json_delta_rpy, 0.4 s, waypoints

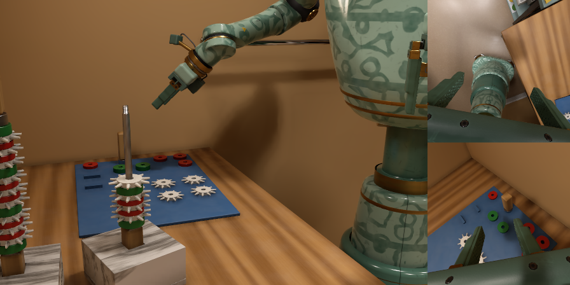R -9 -582 191, 6 -70 -71, -100 -9 0, 49. L 349 4 282, 0 0 -100, -1 -100 0, 110. Base. Camera 977 -145 393, -92 -28 -28, -29 96 1

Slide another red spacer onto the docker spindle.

{"right": {"position": {"x": -73.2, "y": -40.0, "z": -133.4}, "rotation": {"roll": 0.0, "pitch": 0.3, "yaw": -27.2}}, "left": {"position": {"x": 0.1, "y": -0.1, "z": 0.0}}, "base": {"forward": -0.1, "left": 0.1, "turn_left": 0.0}}
